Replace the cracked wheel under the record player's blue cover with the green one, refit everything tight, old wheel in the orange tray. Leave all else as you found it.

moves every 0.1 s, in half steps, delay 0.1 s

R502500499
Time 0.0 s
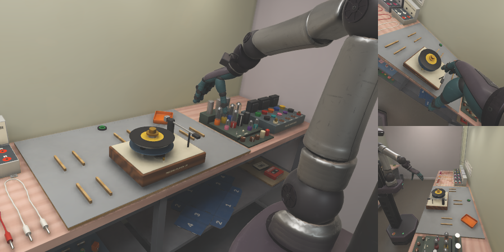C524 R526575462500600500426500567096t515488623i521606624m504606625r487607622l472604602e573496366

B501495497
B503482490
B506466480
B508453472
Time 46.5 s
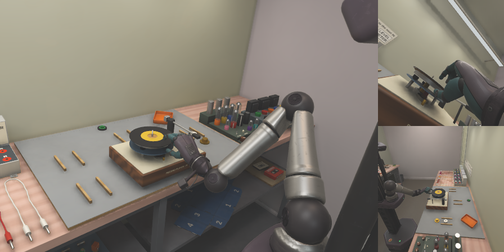C524 R494623479442537573467408521018t515524624i515570625m506543574r490540566l479539560e596569461

R492502509
R492500509
R492500509
R492498509499500498500
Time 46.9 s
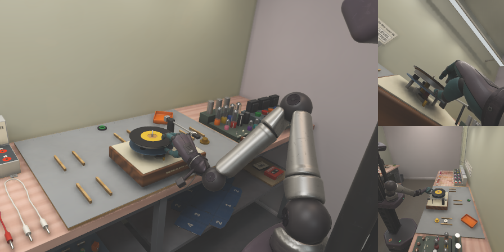C524 R493623481442537573467408521018t515524624i515570625m506543574r490540566l479539560e595570462

R492498509
R492498509
R492500509
R491500511
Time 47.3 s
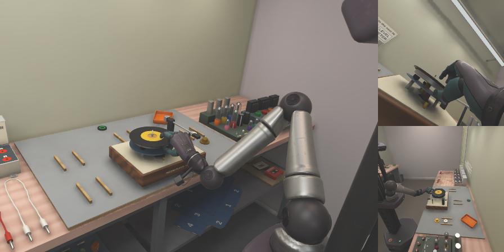C524 R491624483442538572466408521019t515523625i515570625m506543574r490540566l479539560e595570462

R492500509
R492500509
R493500511499500498500
R492500512500500500500t500501500
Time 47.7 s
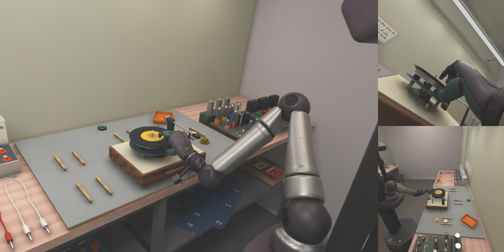C524 R490624485442538572466408521018t515523625i515570625m506543574r490540566l479539560e594570462

R492498509501500502500e499514508
R492498509504500505500e495518512
R492498509505500506500
R492498509507500505500
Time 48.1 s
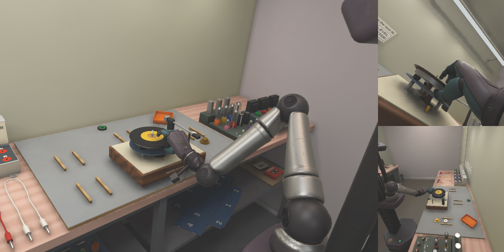C524 R488624487442537573467408521018t515524625i515570625m506543574r490540566l479539560e593572463

R492500509507500505500
R492500509505500503500t500500499
R494500508504498505500
hold
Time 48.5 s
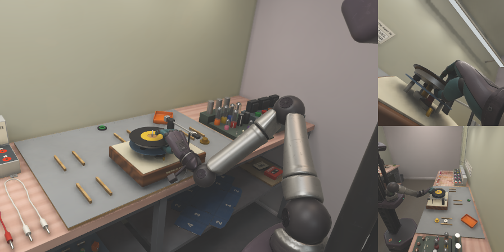C524 R486624488441533574469406518017t515525624i515570625m506543574r490540566l479539560e591574465

hold
hold
Rt500498501i500495500
R501498502503500500500
R503498500504500502500i500495500
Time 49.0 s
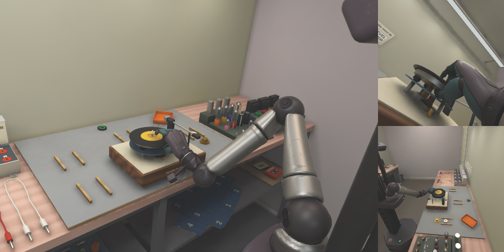C524 R486624489440532573470406517016t515525624i515569625m506543574r490540566l479539560e591575465

R503498497507500505500i500495500
R503498497505500506500i500495500
R503498497506500508500i500495500
R503498497507500505500i500495500
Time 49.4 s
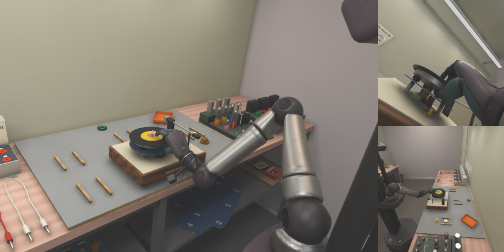C524 R486623489440529574472405515014t515524624i515562625m506543574r490540566l479539560e591576466

R502498499505498503500i501495500
R502498499i501495500
R502498499501500502500i501495500
Ri500495500
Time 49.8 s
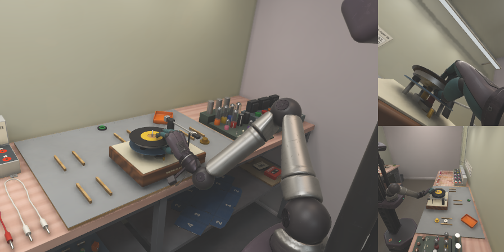C524 R486623489439526575474404512012t515523625i516556626m506543574r490540566l479539560e590577466

Rt500506499i500497499
Rt501516497i502488495m500500498r500500498l500500498
Rt502527492i504479488m500500497r500500497l501500497
Rt503534488i506474484m500500497r500500497
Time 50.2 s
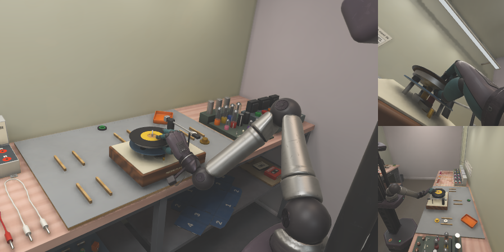C524 R486623489439526575474404512009t515524625i517552626m506543574r490540566l479539559e590577467

R502500499503498503500i505473483m500500497r500500497l501501497
R503500497507498505500t503534487i505471484m500500497r500500497
R503500497508498506500i506472485m500500497r500500497l500500498
R503500497509498508500m500500497r500500497l500500498
